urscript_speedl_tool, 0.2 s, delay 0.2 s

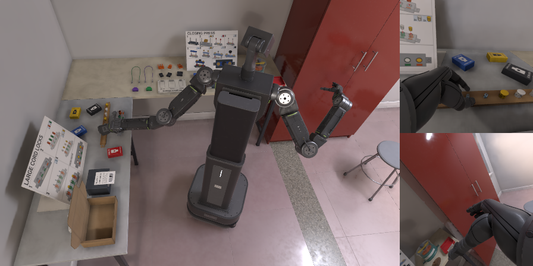R 809 942 1185, -44 32 84, 88 -1 47, 81, tips 13 -10 103, 18 89 104, 3 90 105, -11 90 102, -24 88 86. L -528 1274 1083, -22 74 64, 92 -6 38, 8, tips 12 -25 105, 13 -54 106, 6 -36 62, -8 -34 56, -17 -33 50. Base. Camera 1309, 5 77 64, 100 -6 0

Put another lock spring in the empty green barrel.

speedl(in_tool([0.000, 0.000, 0.000, 0.00, 0.00, 0.00]), a=5) # right
rq_move(0) # right
set_thumb([0.000, 0.000, 0.000]) # right
set_index([0.000, 0.000, 0.000]) # right
set_middle([0.000, 0.000, 0.000]) # right
set_ring([0.000, 0.000, 0.000]) # right
set_little([0.000, 0.000, 0.000]) # right
speedl(in_tool([-0.006, 0.000, 0.000, 0.00, 0.00, 0.00]), a=5) # left
rq_move(229) # left
set_thumb([0.000, 0.000, 0.000]) # left
set_index([0.000, 0.000, 0.000]) # left
set_middle([0.000, 0.000, 0.000]) # left
set_ring([0.000, 0.000, 0.000]) # left
set_little([0.000, 0.000, 0.000]) # left
set_base([0.000, 0.000, 0.00])
